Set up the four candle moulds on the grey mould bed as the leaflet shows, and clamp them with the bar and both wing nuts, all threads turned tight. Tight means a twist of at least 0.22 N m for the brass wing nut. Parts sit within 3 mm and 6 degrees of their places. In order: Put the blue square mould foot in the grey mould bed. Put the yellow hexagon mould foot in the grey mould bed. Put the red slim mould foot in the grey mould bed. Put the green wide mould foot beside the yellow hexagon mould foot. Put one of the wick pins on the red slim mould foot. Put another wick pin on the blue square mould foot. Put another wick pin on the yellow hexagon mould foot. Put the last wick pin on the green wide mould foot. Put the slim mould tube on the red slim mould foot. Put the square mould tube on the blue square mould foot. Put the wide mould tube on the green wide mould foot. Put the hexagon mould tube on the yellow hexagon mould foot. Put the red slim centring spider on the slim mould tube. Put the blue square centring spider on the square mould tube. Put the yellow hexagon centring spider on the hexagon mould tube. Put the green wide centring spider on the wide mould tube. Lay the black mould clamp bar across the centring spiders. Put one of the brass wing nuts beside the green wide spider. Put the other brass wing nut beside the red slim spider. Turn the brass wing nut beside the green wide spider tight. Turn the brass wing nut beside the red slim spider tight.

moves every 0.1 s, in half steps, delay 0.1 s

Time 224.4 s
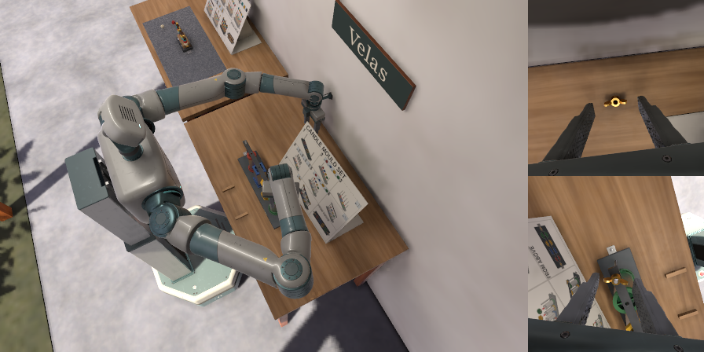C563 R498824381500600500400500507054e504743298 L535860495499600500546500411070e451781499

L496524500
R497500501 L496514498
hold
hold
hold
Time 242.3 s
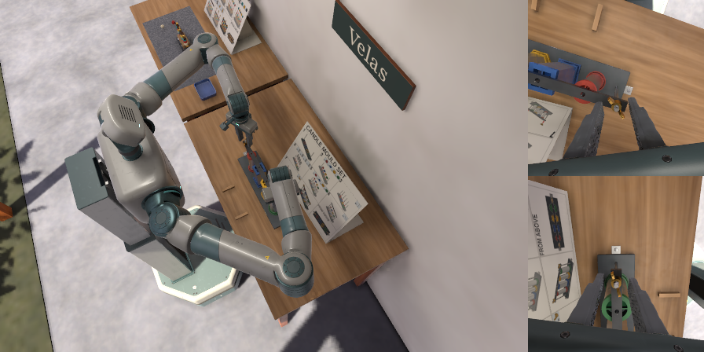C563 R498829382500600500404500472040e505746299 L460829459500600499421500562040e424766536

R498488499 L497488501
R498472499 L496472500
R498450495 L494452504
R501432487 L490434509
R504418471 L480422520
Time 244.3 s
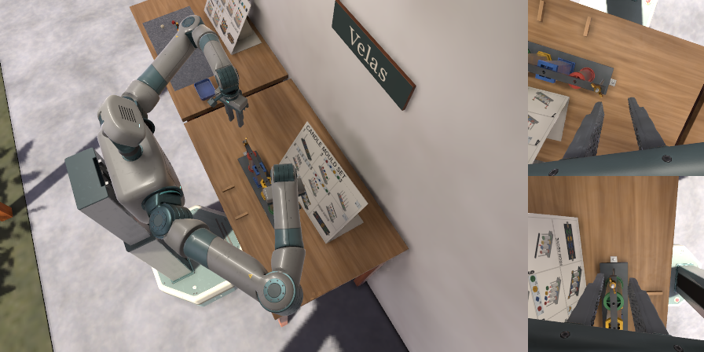C563 R501803370500600500404500472040e495737285 L453803468500600499422500562040e414750542

hold
hold
hold
hold
hold
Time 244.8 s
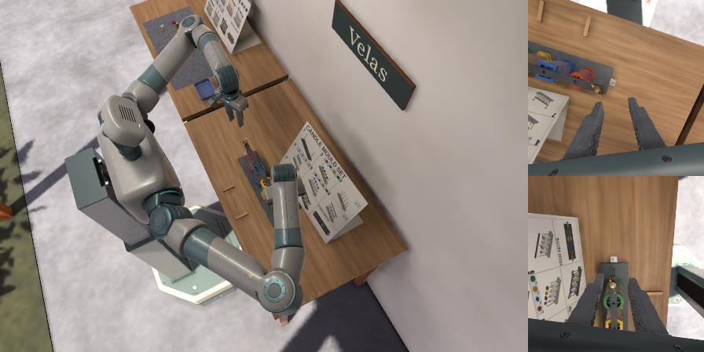C563 R501803370500600500404500472040e495737285 L453803468499600499422500562040e414750542

done
